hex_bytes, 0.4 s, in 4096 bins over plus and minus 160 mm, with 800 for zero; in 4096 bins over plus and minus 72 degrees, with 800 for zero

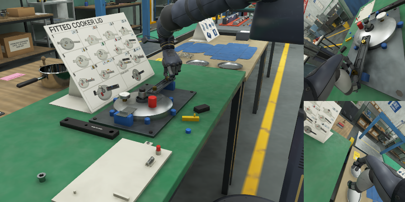R 375 145 1499, 0 100 0, -82 0 58, 40, tips 15 19 124, 24 75 125, 6 74 125, -10 40 66, -21 39 60. L 71 403 1176, 0 100 0, -26 0 96, 11, tips 18 -28 107, 18 -64 107, 6 -44 64, -10 -42 57, -22 -41 52. Camera 457, 0 39 92, 100 1 0

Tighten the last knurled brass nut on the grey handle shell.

8018018008008008009388008008008008008008008008008008008008008008007FA80D80180280138AE417F37F87FC80080080080080285980280F84B80080882F
